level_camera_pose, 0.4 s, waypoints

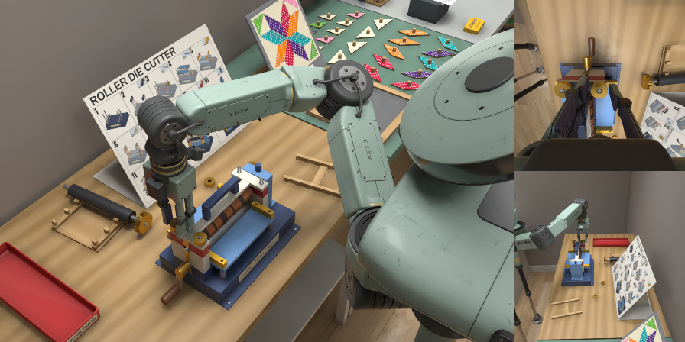R -153 844 756, 0 100 0, -81 0 59, 33. Base. Camera 1022, 0 68 73, 100 -1 0
R462711439500600500419500559033 B500500500

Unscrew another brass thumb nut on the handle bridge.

R462711439500600500419500558021
